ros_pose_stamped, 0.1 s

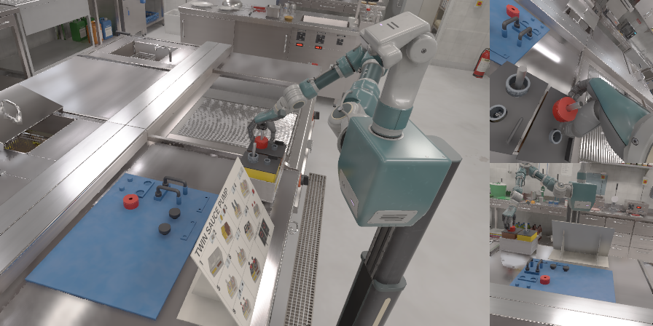R 235 -525 173, -2 0 -100, 90 -45 -1, 61, tips 15 9 124, 24 85 125, 7 85 125, -10 40 66, -21 39 60. Base. Camera 475 683 892, -12 -82 -57, -99 10 8
pose: {position: {x: 0.2349, y: -0.5253, z: 0.1730}, orientation: {x: -0.850, y: -0.527, z: 0.006, w: 0.005}}
gripper: {position: 0.0611}
thumb: {thumb_x: 0.0150, thumb_y: 0.0087, thumb_z: 0.1241}
index: {index_x: 0.0235, index_y: 0.0847, index_z: 0.1254}
middle: {middle_x: 0.0066, middle_y: 0.0848, middle_z: 0.1254}
ring: {ring_x: -0.0099, ring_y: 0.0404, ring_z: 0.0660}
little: {little_x: -0.0212, little_y: 0.0390, little_z: 0.0596}
base: {forward: 0.0000, left: 0.0000, turn_left: 0.000}

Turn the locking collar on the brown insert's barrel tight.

pose: {position: {x: 0.2338, y: -0.5264, z: 0.1730}, orientation: {x: -0.819, y: -0.574, z: 0.002, w: 0.005}}
gripper: {position: 0.0610}
thumb: {thumb_x: 0.0150, thumb_y: 0.0085, thumb_z: 0.1241}
index: {index_x: 0.0234, index_y: 0.0851, index_z: 0.1256}
middle: {middle_x: 0.0066, middle_y: 0.0852, middle_z: 0.1252}
ring: {ring_x: -0.0099, ring_y: 0.0405, ring_z: 0.0655}
little: {little_x: -0.0216, little_y: 0.0396, little_z: 0.0591}
base: {forward: -0.0001, left: 0.0001, turn_left: 0.000}
